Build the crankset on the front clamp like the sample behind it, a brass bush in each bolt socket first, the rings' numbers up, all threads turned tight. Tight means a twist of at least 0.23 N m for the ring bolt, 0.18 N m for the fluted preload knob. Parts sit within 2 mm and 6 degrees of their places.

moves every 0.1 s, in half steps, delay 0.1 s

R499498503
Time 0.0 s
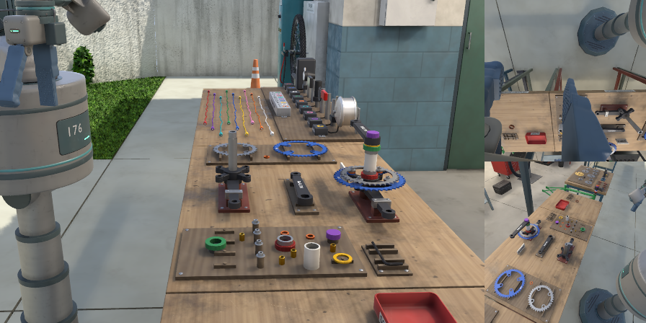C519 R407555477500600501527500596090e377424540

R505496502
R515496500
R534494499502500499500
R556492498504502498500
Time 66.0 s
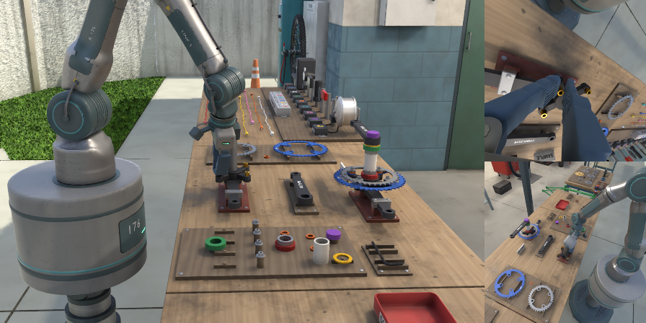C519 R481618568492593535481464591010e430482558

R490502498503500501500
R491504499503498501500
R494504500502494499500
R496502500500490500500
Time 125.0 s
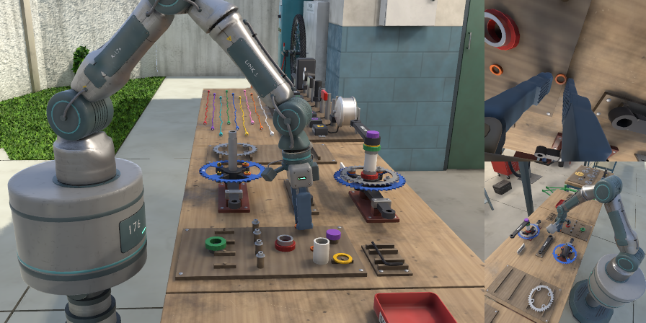C519 R532635517512599496497504600023e460503542

R498502501
hold
hold
R498498501500500500492
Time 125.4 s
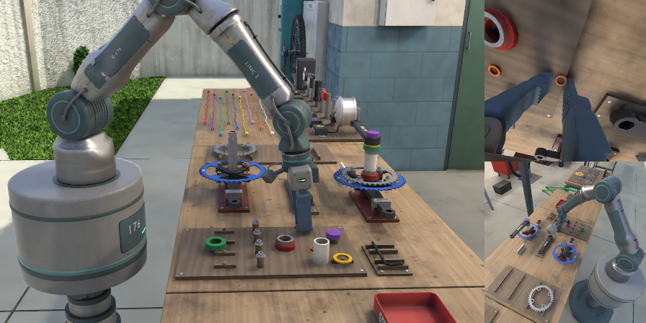C519 R532636517512599496497504600023e460503542

hold
hold
hold
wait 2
R498482501
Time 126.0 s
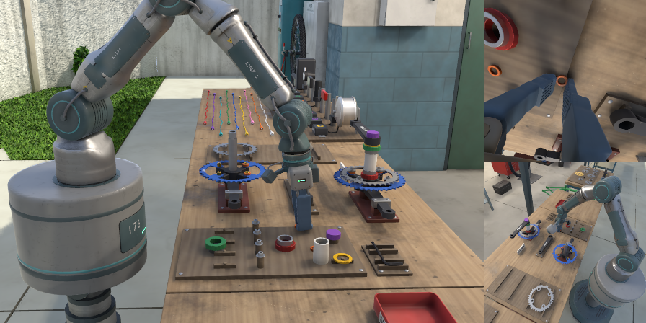C519 R532636517512599496497504600018e460503542

R494468502
R485466515502504499500
R470476532504510498500
R448474558506518500500
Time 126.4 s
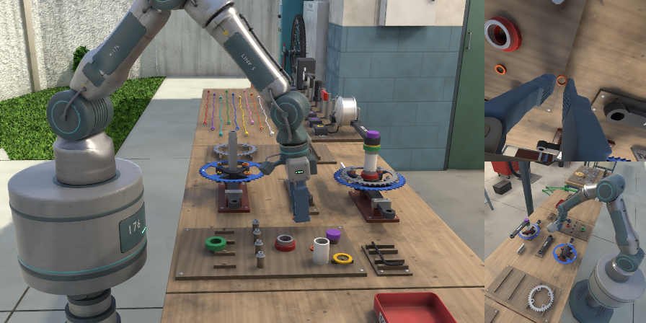C519 R530631519512599497499503600018e458500543

R430466577509524501500
R420460588511526500500
R418460588513526499500
R418462588513528499500
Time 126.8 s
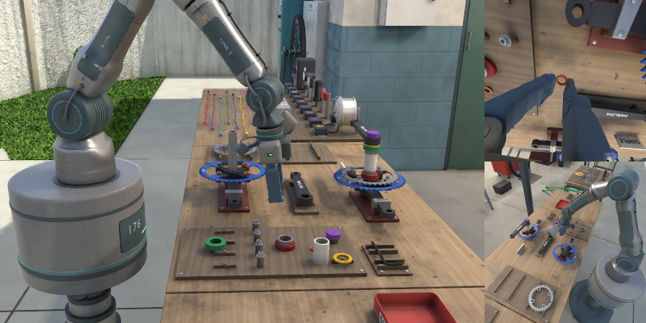C519 R516624535513599501516497599018e447491551

R418462588513528499500
R421462587512526497500
R425464581512524497500
R436472570510522498500
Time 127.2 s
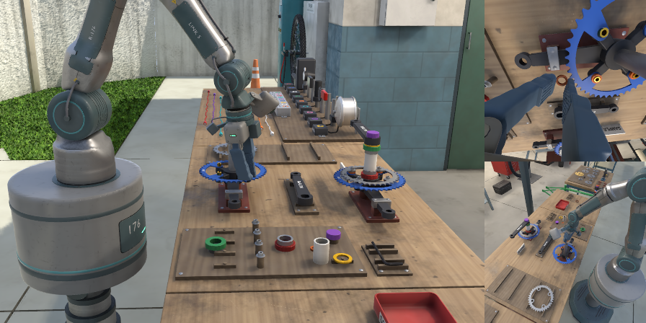C519 R501617551515599505533490594018e429481559

R450484556508518499500
R469500535506510500500
R485512515
R494512502
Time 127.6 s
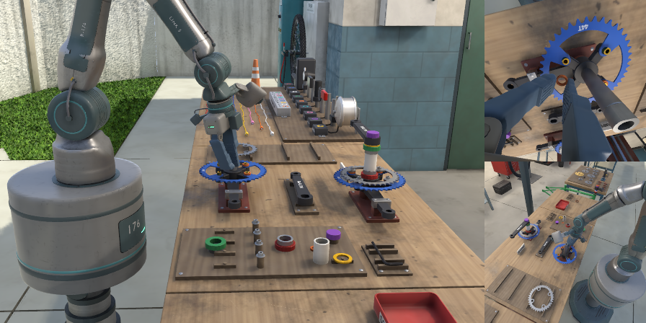C519 R491614563518598508545485588018e418478564

R498504501
hold
hold
hold
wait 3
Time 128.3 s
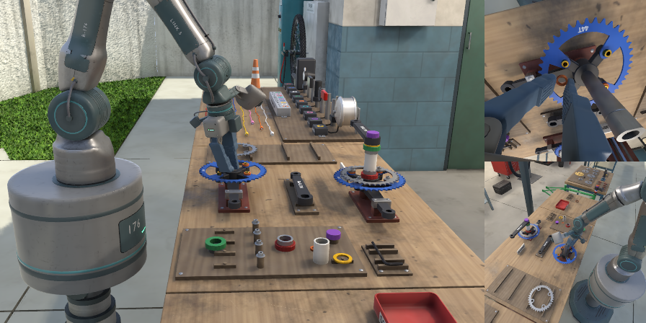C519 R490616563517598509545484588018e419478564

hold
R491500504
R482504508502500499500
R476506510504500498500
R474506511504500498500
R482508508
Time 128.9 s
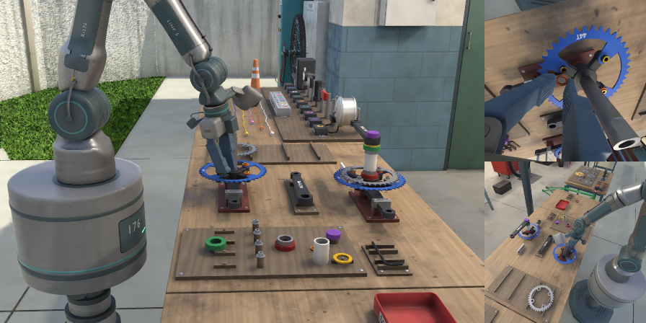C519 R488617565518598510545483588018e418478564

R489508505
R494506502
R496504502
R498502501
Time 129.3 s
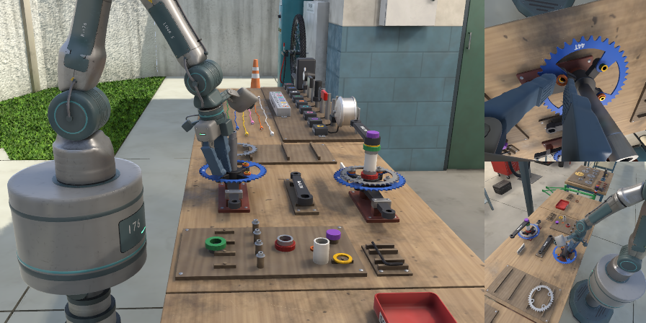C519 R485618566518598511545482588018e418478564

hold
R501500502
hold
R499502503
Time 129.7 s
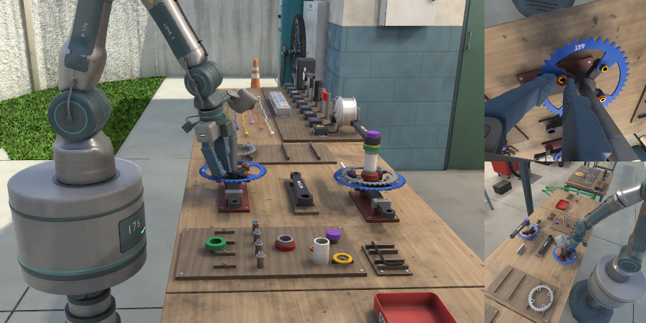C519 R485619566518598511545482588018e419478564

R498502501
hold
hold
hold
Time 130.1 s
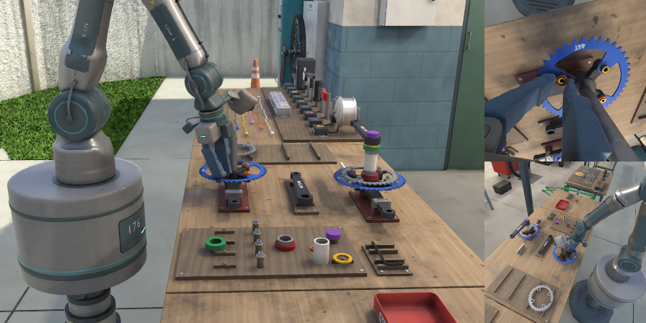C519 R486620566518598511544482588018e420478564

hold
R497498499
hold
hold
R497498499500500500506
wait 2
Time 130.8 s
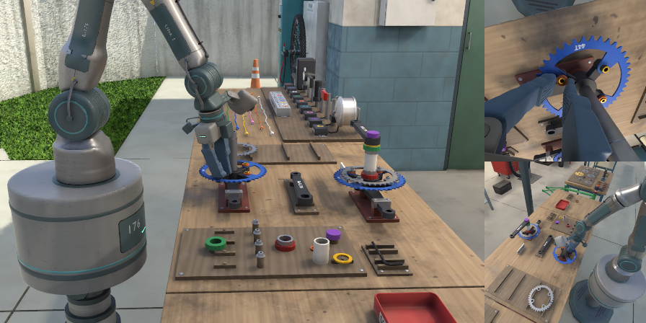C519 R485620566518598511545482588018e420478564

hold
hold
R498500501
R498496501
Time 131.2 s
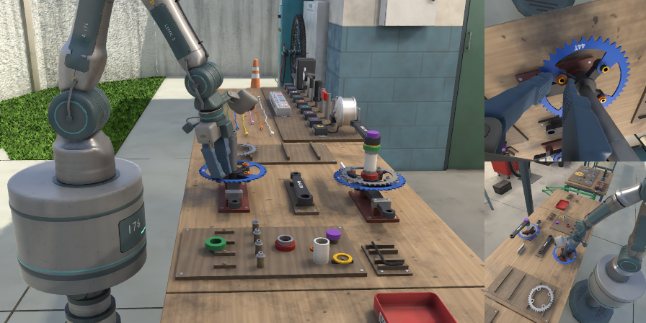C519 R485620566518598511545482588023e420478564

R496484500
R495472498
R495464498
R498466496
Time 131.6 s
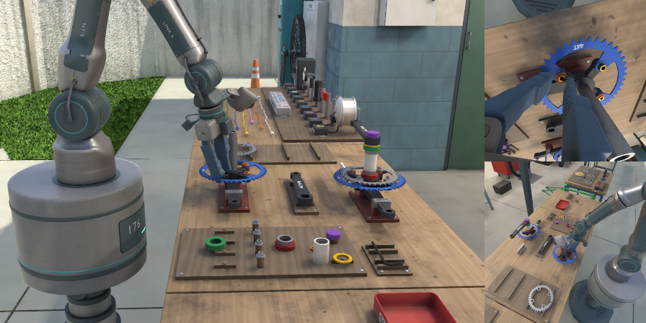C519 R485618566518598511545482588024e416477564

R510482483500502500500
R524500464499504503500
R543514437498506505500
R558518415496508506500
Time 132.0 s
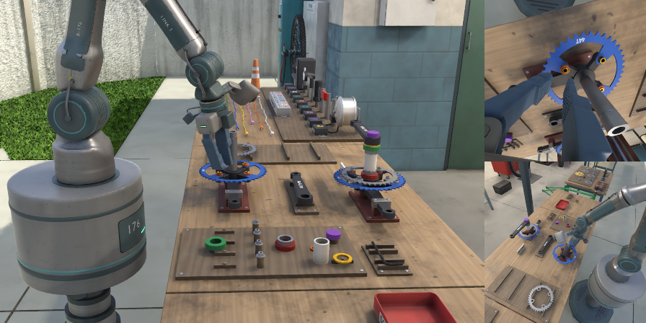C519 R487613562518598510546483587024e415477563

R566520403496510506500
R567520401494512507500
R567522401494512507500
R567522401494512507500
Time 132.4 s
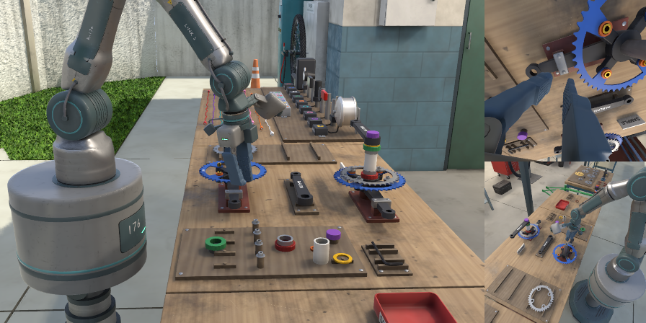C519 R501618543513599507553487584024e431482556

R568520398494510507500
R569520400494510507500
R567520401496510506500
R568520402496510506500
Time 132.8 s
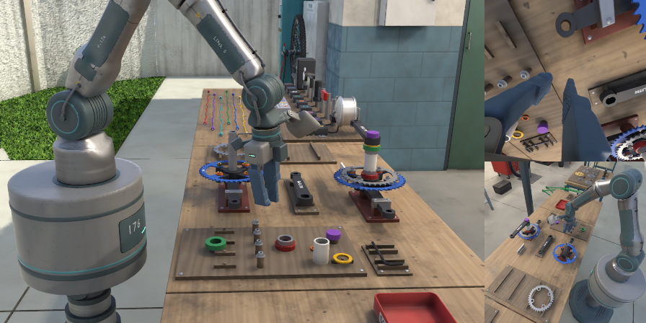C519 R515623522507600504559492580024e446492545

R566520403496510506500
R562520409494510507500
R555516423495508504500
R544512440497506503500
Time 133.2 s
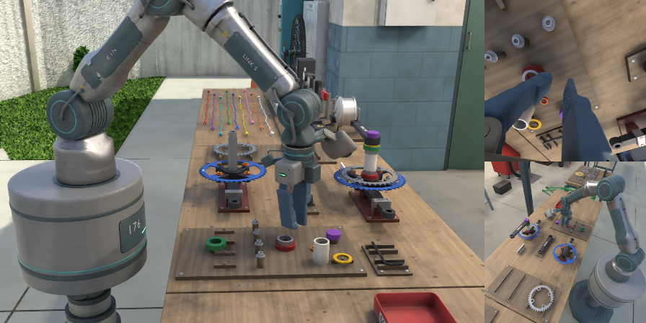C519 R529628501502600502565498576024e459505534

R529506460496504502500
R518502475496504502500
R508498488
hold
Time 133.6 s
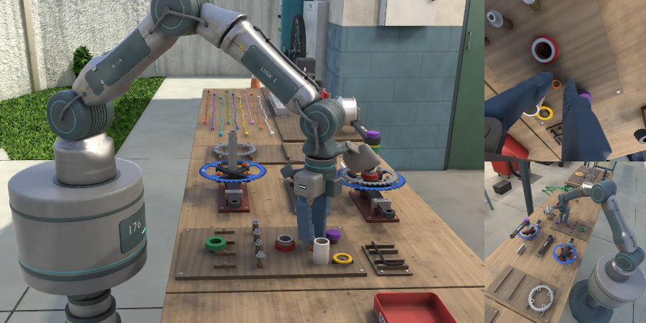C519 R535630491499600500568500573024e465513529

hold
hold
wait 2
R500498504
hold
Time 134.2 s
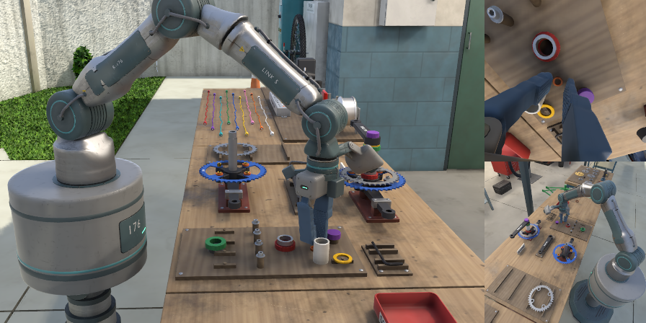C519 R536630490499600500568501573024e465514528

hold
hold
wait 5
R496504500
R495512498
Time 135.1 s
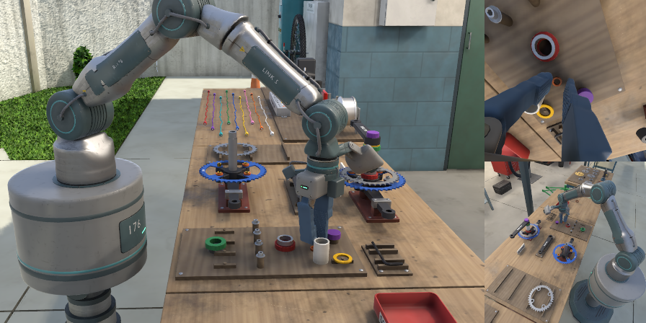C519 R536630491499600500568501573024e465514529

R495516498
R497512499
R491506495
R483500485
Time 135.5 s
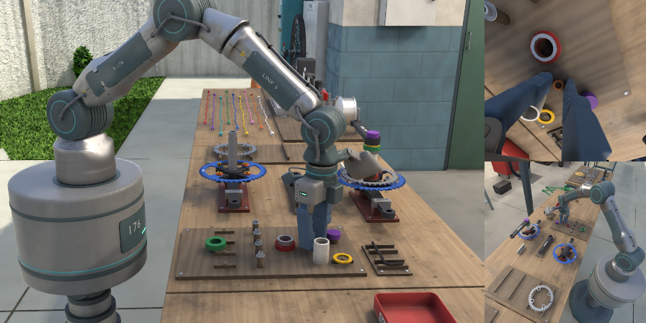C519 R536634490499600500568501573024e466515528

R471498471
R459496459
R451496449
R447496446
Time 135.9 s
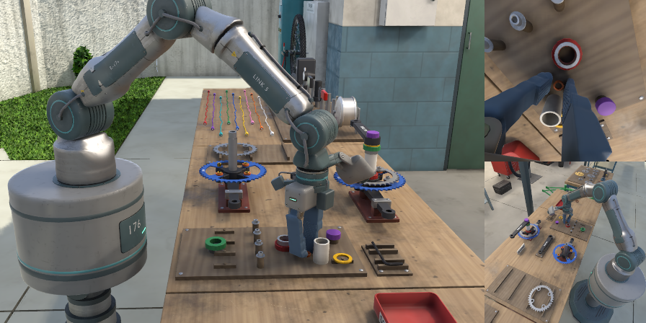C519 R529634483499600500568500573024e463514525

R447498446
R448498448500500500500
R456498456
R464498465
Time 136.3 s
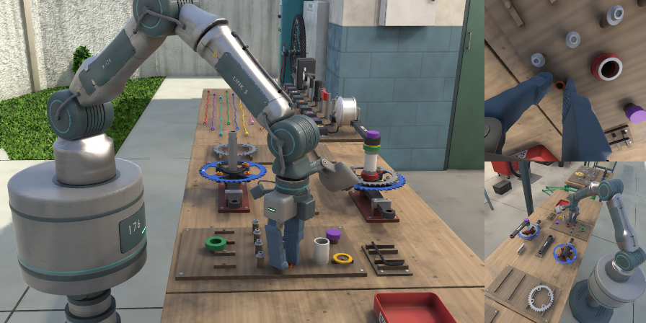C519 R518634471500600501568500573024e457512519

R476498478
R483496485
R491496495
hold
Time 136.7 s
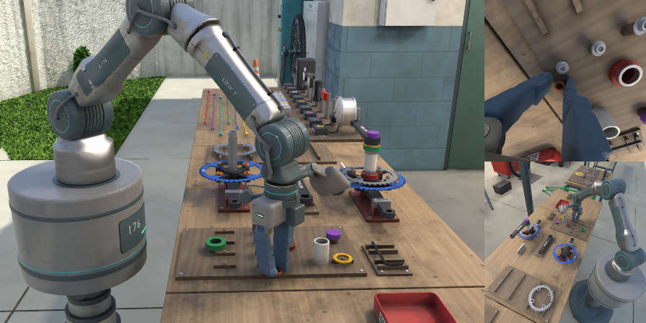C519 R513634467500600500568500573024e454512516

hold
R502494504
R502490506
R502484506
R500480504500502500500
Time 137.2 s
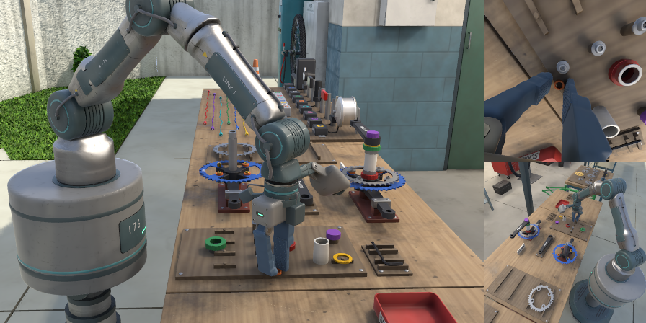C519 R513634467499600500568500573024e454512516

R498480501500518500500
R497480499501540502503
R498472496502568504500
R500464494504590505500
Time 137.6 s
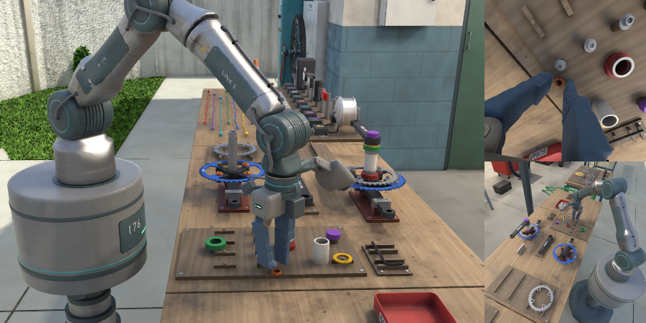C519 R514630467499600501578500563024e454510517

R499464492505600502500
R497470493505604502500
R498478494505604502500
R502486495504604500500
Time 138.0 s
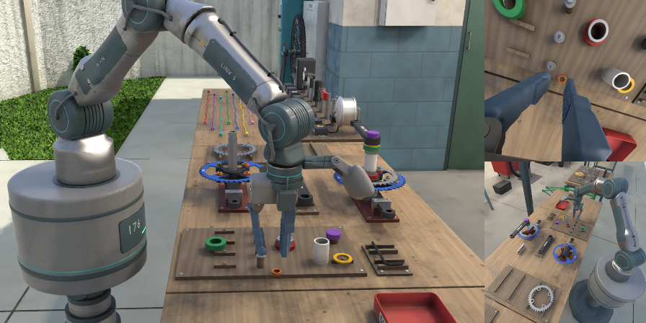C519 R514623465498600505600502497027e452510516

R501496493504602500500
R500502494504602498500
R500508494506602498500
R501512493505598496500
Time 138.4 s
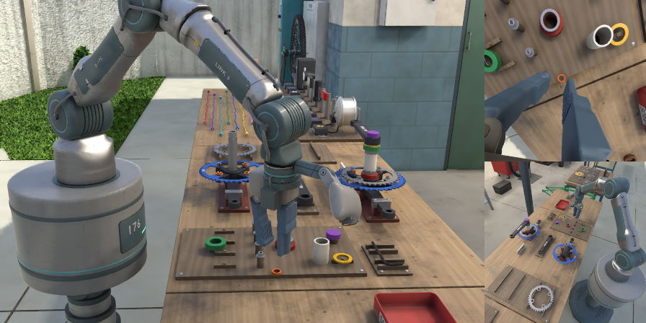C519 R514622463503600508571504429027e451510514

R502518495503584497500
R500522496501568497500
R499524498499546498500
R498522501499524498500
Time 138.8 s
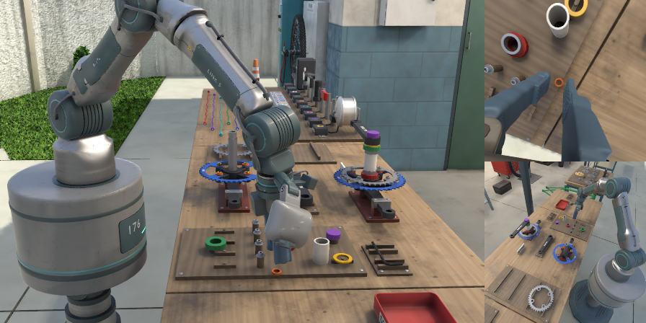C519 R515627461511599507515505401027e450510513

R499512503500510500500
hold
hold
hold
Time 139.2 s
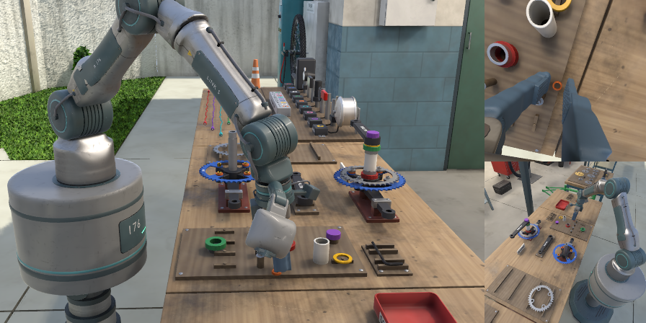C519 R515630461512599505503505400027e450511512

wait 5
R499504503500500500496
R499510503
R500518504
R499520507
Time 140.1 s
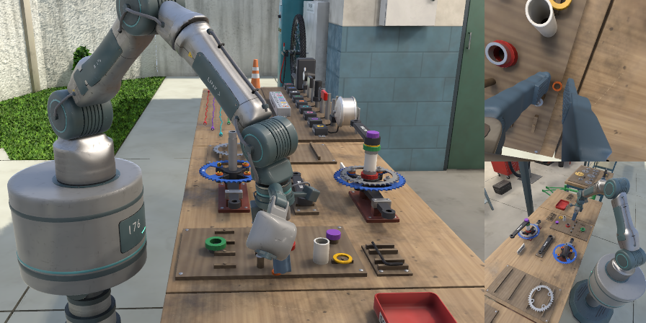C519 R515631461511599505504505400027e451512512

R499516507
R500508504
R500504504
R499502503
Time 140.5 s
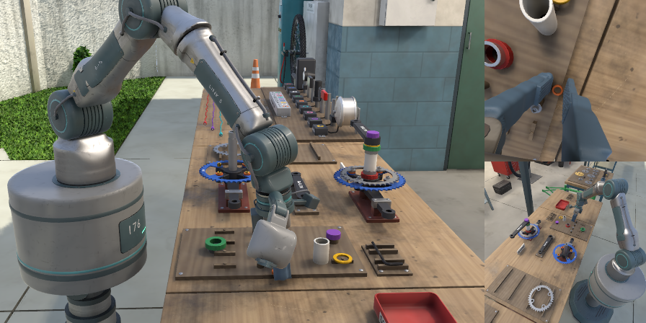C519 R515635462511599505504505400023e452513511

R499500503
R499498503500500500492
hold
hold
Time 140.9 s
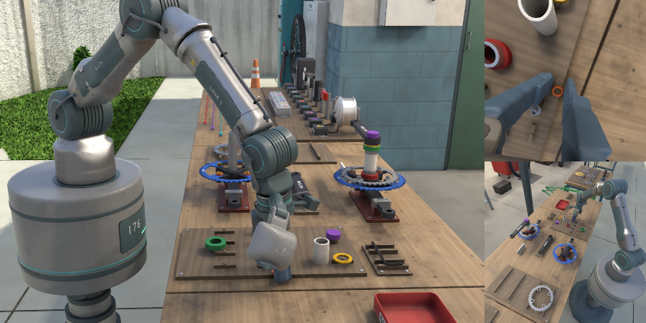C519 R515636462511599505504505400023e452513511

hold
hold
hold
R496482502
R496462502
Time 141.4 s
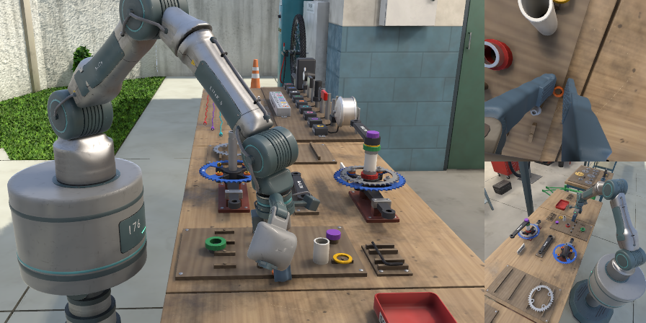C519 R515636462511599505504505400018e452513511

R499436503
R498424505499498498500
R482444518497492499500
R461474536498486501500
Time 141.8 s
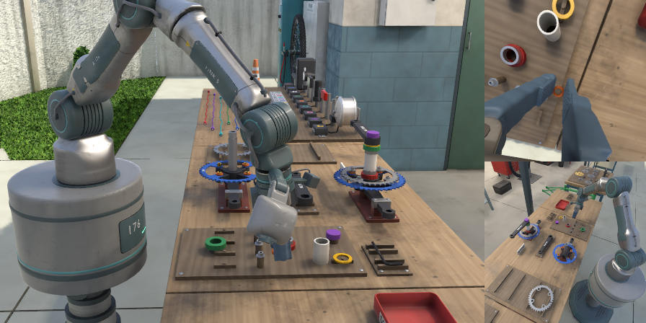C519 R514623462512599505505504400018e449508514

R434490560498478501500
R416490578496470500500
R403486590495466498500
R401488591495464498500
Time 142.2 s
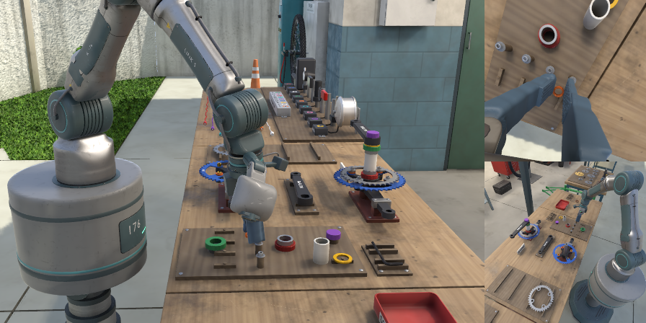C519 R503621473511599504520502402018e440497522

R402490588496464500500
R405490589496464500500
R407488595497462499500
R414488601497462499500
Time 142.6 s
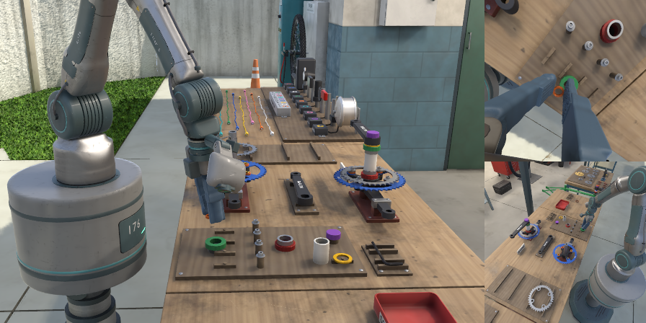C519 R480619495512599503547497412018e427485535

R433488610497460499500
R453488621497460497500
R480488628497460497500
R503488631497460497500
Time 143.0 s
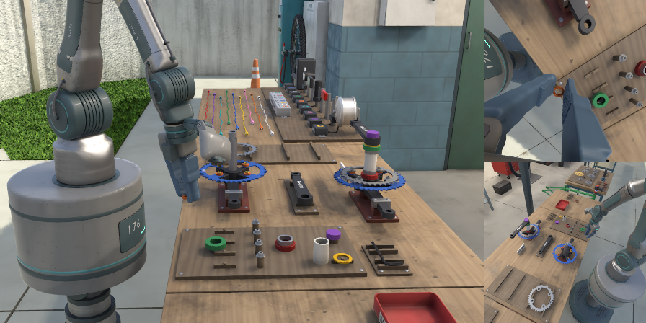C519 R468617518514599503570493429018e414478550

R522488632498462496500
R530488630500462496500
R536488628500464496500
R537488630502464495500
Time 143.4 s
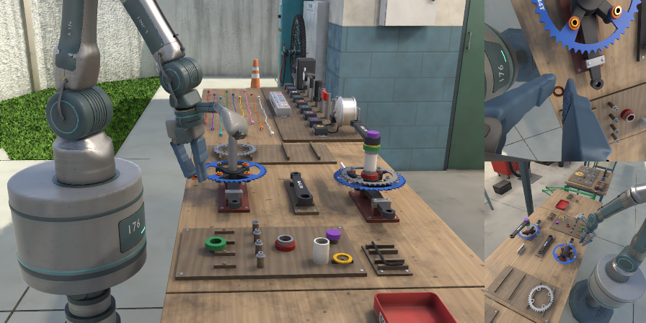C519 R472615545515599504587489452018e407476561

R537486630502464495500
R536486624502466495500
R531492606502470495500
R525498587502476495500
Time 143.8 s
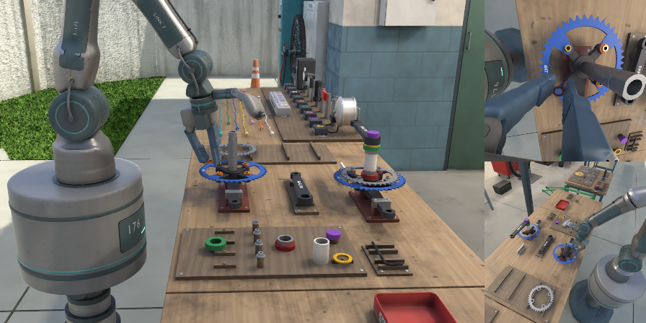C519 R479613568516599506595486473018e408476566

R516508554503486497500
R509516527504494498500
R504514509
hold
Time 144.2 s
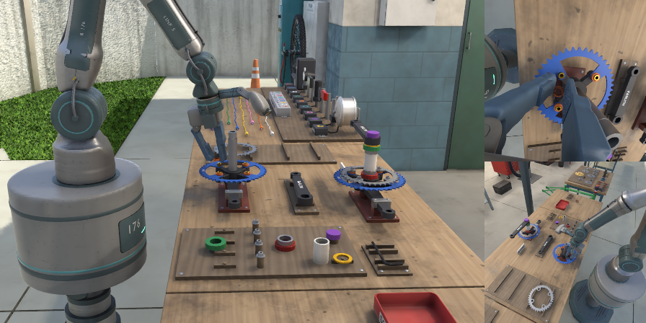C519 R483615580517598509598484484018e413477568

hold
hold
hold
hold
R498498496
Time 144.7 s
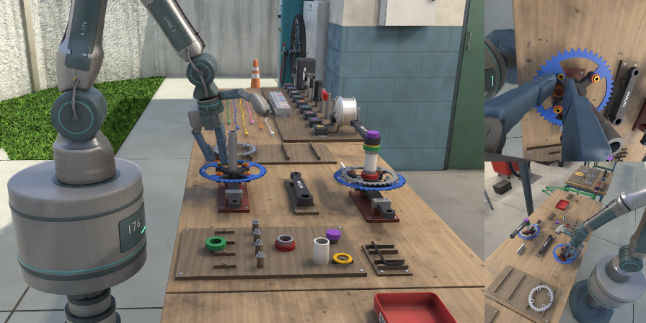C519 R483616580517598509597484484018e414477568

hold
hold
hold
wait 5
R498500510
